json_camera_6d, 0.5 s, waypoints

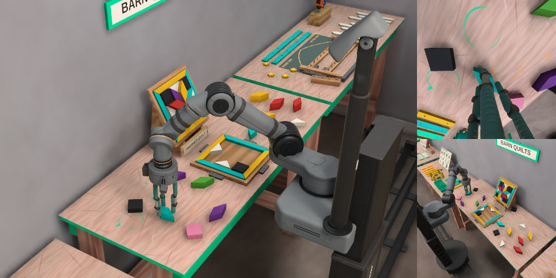R -155 248 2040, 0 83 55, 68 -40 61, 44. Base. Camera 1377, 0 -83 -55
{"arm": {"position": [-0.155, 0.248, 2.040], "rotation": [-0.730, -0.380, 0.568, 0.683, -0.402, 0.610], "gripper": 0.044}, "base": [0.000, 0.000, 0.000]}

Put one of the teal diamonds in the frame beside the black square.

{"arm": {"position": [-0.144, 0.202, 2.026], "rotation": [-0.696, -0.400, 0.596, 0.718, -0.381, 0.582], "gripper": 0.038}, "base": [0.000, 0.000, 0.000]}
